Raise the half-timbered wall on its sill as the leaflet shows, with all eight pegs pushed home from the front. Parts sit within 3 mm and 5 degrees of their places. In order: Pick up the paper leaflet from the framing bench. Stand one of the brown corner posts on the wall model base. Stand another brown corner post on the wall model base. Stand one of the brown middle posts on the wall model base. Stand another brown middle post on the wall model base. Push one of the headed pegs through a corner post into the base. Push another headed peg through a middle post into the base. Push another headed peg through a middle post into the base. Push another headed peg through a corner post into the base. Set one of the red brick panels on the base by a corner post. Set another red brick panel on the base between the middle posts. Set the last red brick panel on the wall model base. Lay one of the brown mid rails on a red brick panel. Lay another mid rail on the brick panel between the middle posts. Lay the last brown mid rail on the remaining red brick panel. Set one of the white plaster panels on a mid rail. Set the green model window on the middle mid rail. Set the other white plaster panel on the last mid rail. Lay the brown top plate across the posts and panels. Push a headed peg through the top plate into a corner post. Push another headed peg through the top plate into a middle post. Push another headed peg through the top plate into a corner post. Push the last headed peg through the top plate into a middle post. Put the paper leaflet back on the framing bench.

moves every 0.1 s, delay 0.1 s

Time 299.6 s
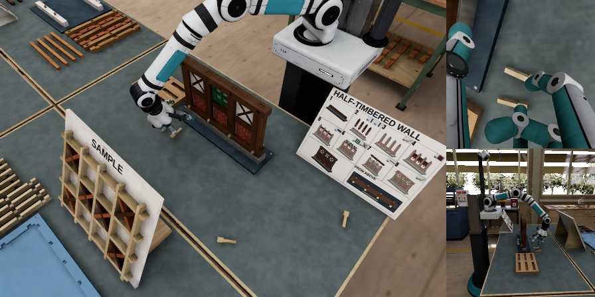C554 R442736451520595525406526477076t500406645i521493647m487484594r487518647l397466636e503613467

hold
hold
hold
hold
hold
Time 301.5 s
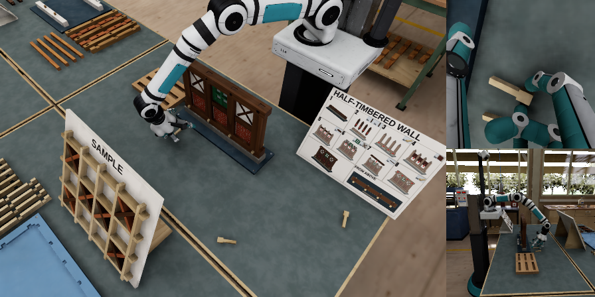C554 R442748451521594526406527477076t500406645i521493647m487484594r487518647l397466636e501623466

Ri494502500r504495500
Ri490503496r506492497
Ri489503496r506491496
Ri489504494r507491495
Ri490503495r506491495
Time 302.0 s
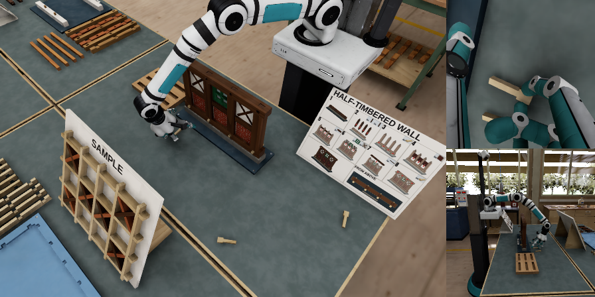C554 R442748451521594526406527477070t500406645i513496645m487484594r491512645l397466636e501623466

Ri490504494r507492494
Ri490505494
Rr508493494
hold
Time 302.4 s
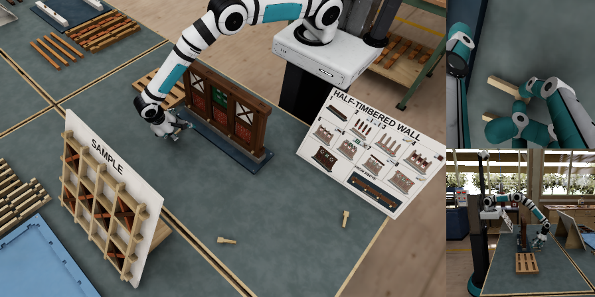C554 R442748451521594526406527477069t500406645i511494644m487484594r491509644l397466636e501623466

hold
R500484501500499501500
R498469503501496502500
R492467509505486505500
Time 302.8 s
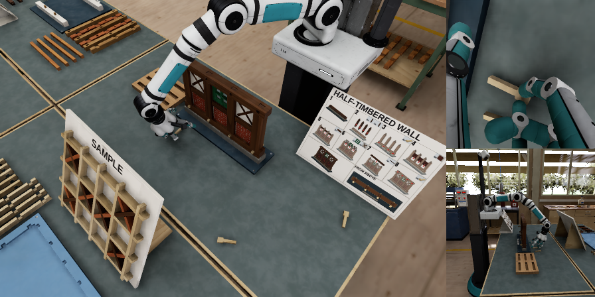C554 R442746451520594526406526477069t500406645i511494644m487484594r491509644l397466636e501620466

R486473517510476508500
R480475524513471509500
R477474528513469509500
R475472531513468508500
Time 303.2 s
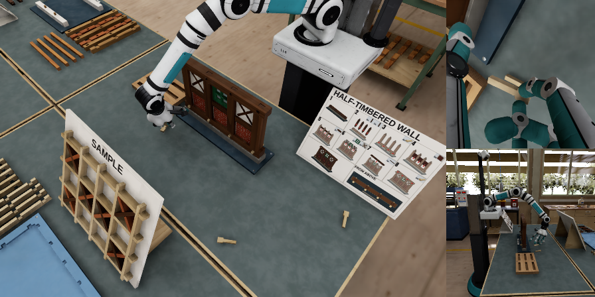C554 R436733458500591540415522451069t500406645i511494644m487484594r491509644l397466636e505608465

R473470532514467507500
R473468533513466506500
R475467533512465504500
R479467534511464502500
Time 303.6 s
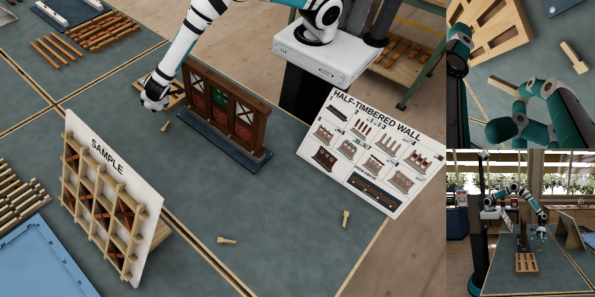C554 R423720472468581549446527420069t500406645i511494644m487484594r491509644l397466636e509596470

R484467535510464500500
R494467537507463497500
R505468540505463494500
R519470542503464493500
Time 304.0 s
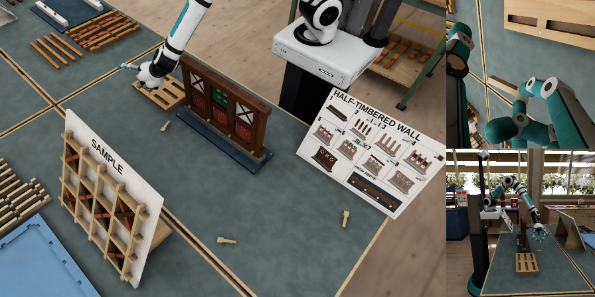C554 R416706486445576535495539408069t500406645i511494644m487484594r491509644l397466636e515581482

R529473540501466493500
R534477533499472494500
R534480525498477495500
R536482521498478496500
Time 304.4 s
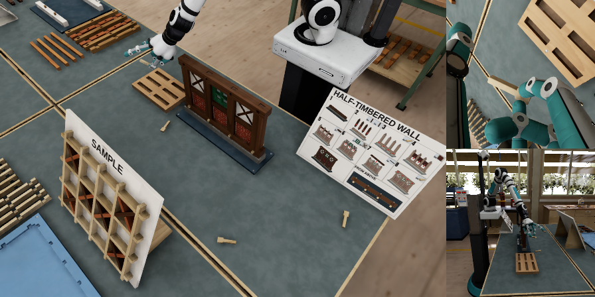C554 R426694502442581508544539419069t500406645i511494644m487484594r491509644l397466636e529566499

R544481519498475496500
R552480515499473496500
R556480508501471496500
R556482500503469495500
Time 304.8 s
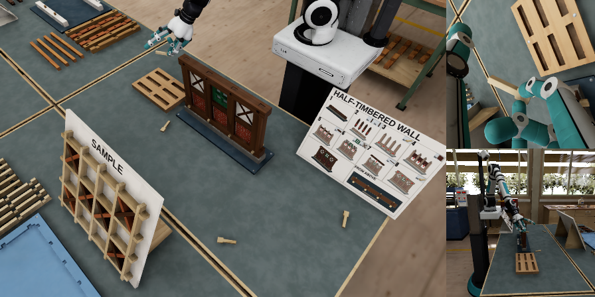C554 R445686509448584485573534441069t500406645i511494644m487484594r491509644l397466636e545557507

R555485493507468494500
R553488490511467493500
R549490489514467493500
R537493488514472495500
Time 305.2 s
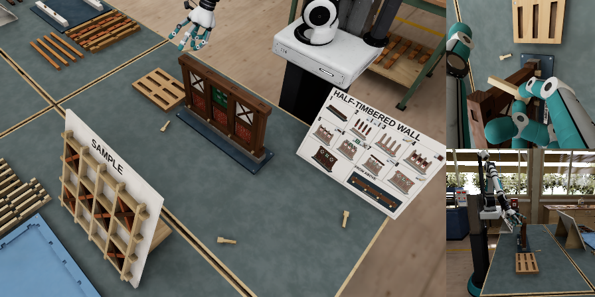C554 R471679507466590472594531486069t500406645i511494644m487484594r491509644l397466636e562551506

R511496485509484497500
R491498484
R486500487
R491500492
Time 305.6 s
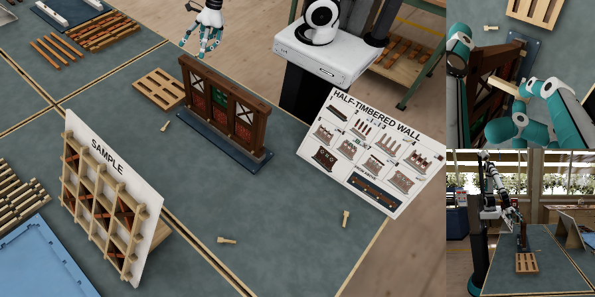C554 R479677501477595478595527515069t500406645i511494644m487484594r491509644l397466636e567550503

R496499497
hold
hold
R499500499499500501500
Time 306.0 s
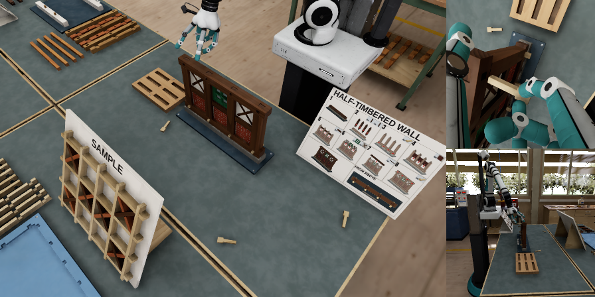C554 R476677499477595478595526515069t500406645i511494644m487484594r491509644l397466636e565550503

R498501497498500502500
R497501495498500502500
R496500494
R494499494
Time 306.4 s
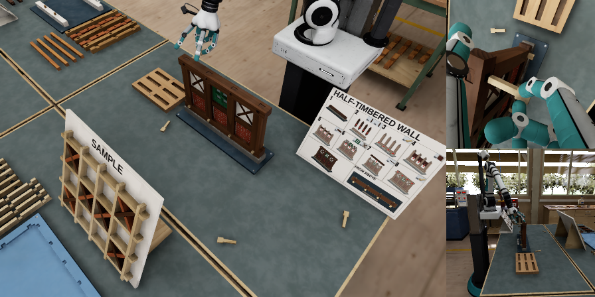C554 R475678498475594476595529514069t500406645i511494644m487484594r491509644l397466636e565550503

R493500493
R492500491
R491499490
R491499490
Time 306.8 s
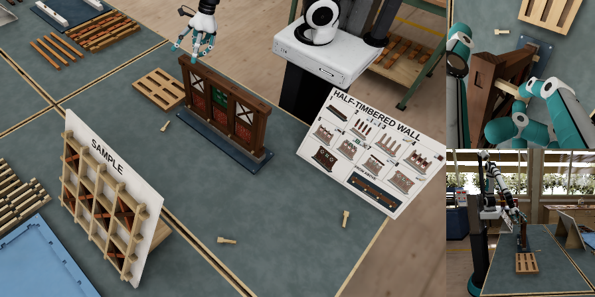C554 R472678494475594475595529514069t500406645i511494644m487484594r491509644l397466636e563551502

R492500491
R493499492
R494499494
R496499496
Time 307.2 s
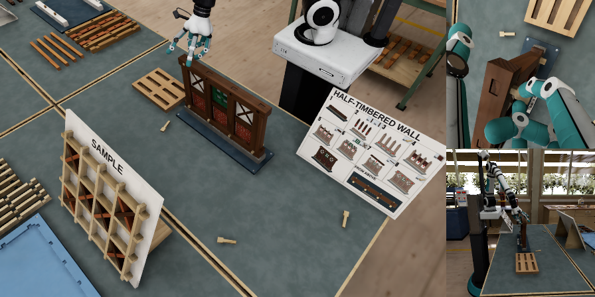C554 R468678490475594476595529514069t500406645i511494644m487484594r491509644l397466636e560552502

R497499497
hold
hold
hold
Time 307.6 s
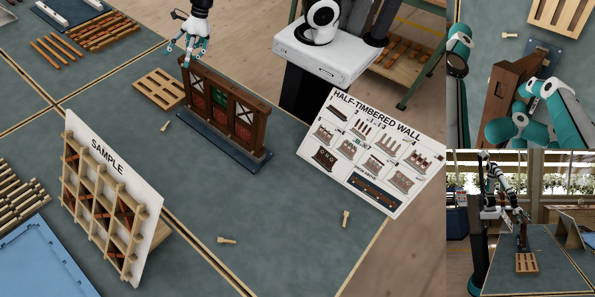C554 R467678489475594475595529514069t500406645i511494644m487484594r491509644l397466636e559552501

Ri506498500r496505500
hold
R500500500r496505500
Ri506498500r496506500
Ri507499501r498505501
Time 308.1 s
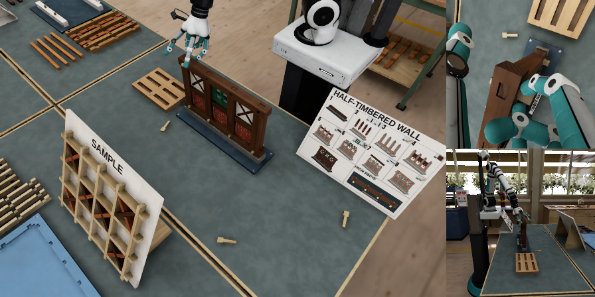C554 R467678489475594475595529514072t500406645i516493644m487484594r488513644l397466636e559552501

Ri505500502r499504502
hold
Ri500501502
Rr501500501
hold
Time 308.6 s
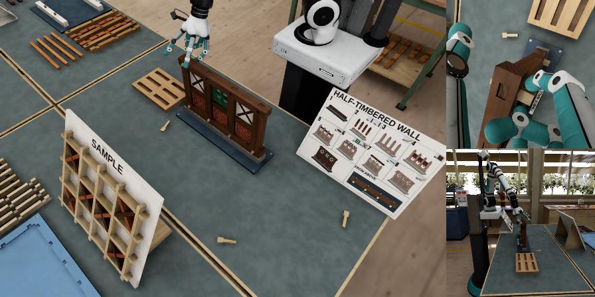C554 R467678489475594475595529514076t500406645i522493647m487484594r486518646l397466636e558552501

hold
R511493511
R517486520499502501500
R497479512492511504500
R471477497486520506500
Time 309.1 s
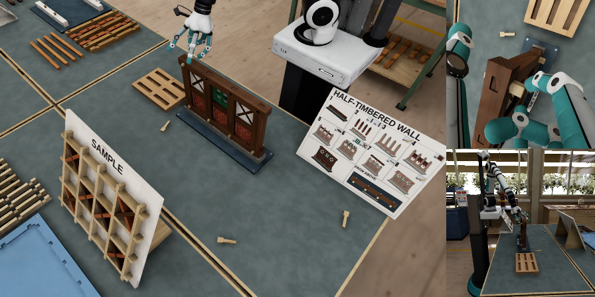C554 R470675493474593475595530513076t500406645i521493647m487484594r487518647l397466636e564551502

R453483490484526507500
R446492490485528507500
R444504491488528506500
R446516491491528505500
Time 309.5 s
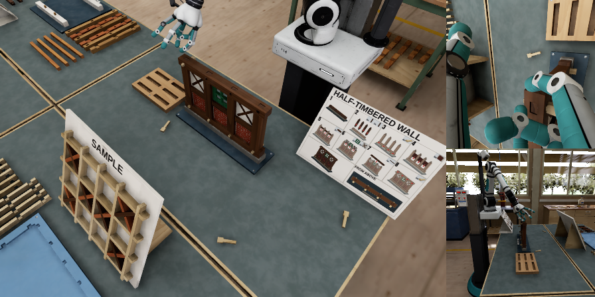C554 R452668490455584468589537472076t500406645i521493647m487484594r487518647l397466636e559552503

R450527492494529504500
R455535491498529503500
R462539490501529502500
R468541489502530501500
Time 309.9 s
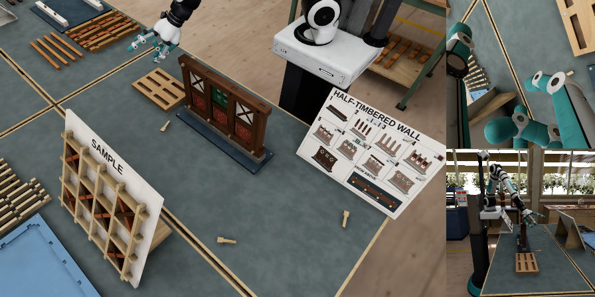C554 R429679487440578484566537435076t500406645i521493647m487484594r487518647l397466636e540559499

R475540487503532502500
R480539485503533502500
R488536484502535502500
R497534485501536502500
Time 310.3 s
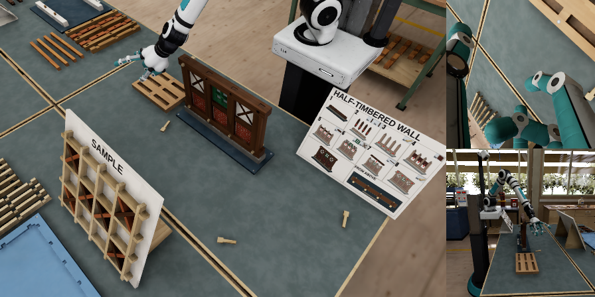C554 R417697483439578515529540413076t500406645i521493647m487484594r487518647l397466636e522572488

R505530484498536501500
R510529483496536499500
R514528482494536498500
R517528481492535497500
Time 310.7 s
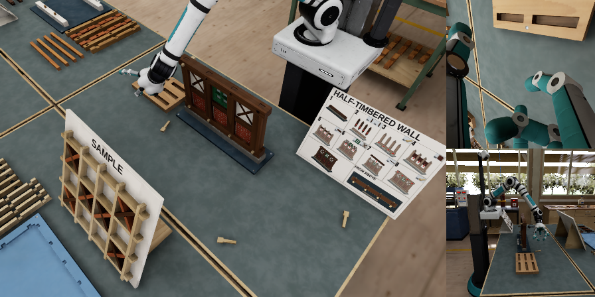C554 R418711477455578543479537410076t500406645i521493647m487484594r487518647l397467636e512588475

R517526481490533495500
R517526481488533494500
R515526482487532493500
R513525484487530492500
